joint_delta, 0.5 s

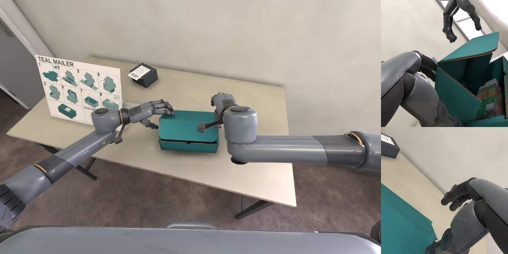R joints 48 63 -78 135 3 -77 94, 504 -88 1022, 28 1 -96, 96 3 28, 75, tips 17 1 124, 28 92 125, 6 93 124, -17 93 121. L joints 16 50 -41 82 -30 45 69, 540 124 939, 24 -62 -74, -27 69 -67, 86, tips 17 5 123, 28 -97 125, 6 -98 125, -17 -98 121. Torso joints 746. Base. Head 1 55. Camera 122 1 1490, 57 1 -82, 2 -100 0

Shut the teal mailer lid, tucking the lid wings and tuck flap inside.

R572359546434767387457501t500500500i500500500m500501500r500500500 L500499499498499501499498t500499500i500503501m500500500r500500500 B500500500
